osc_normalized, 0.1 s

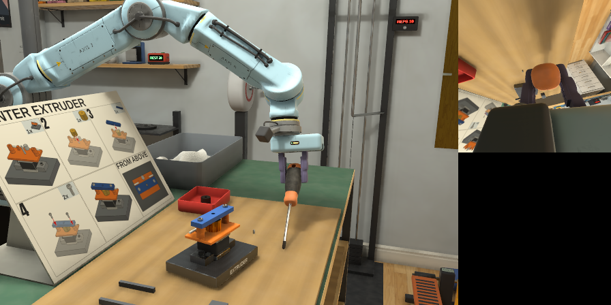R 735 13 102, 13 -26 -96, 99 0 13, 32. Base. Camera 907 -843 361, -32 92 -23, 94 33 0

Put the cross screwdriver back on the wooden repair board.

[0.014, 0.042, -0.088, 0.073, -0.004, 0.010, 0.99, 0.000, 0.000, 0.000]
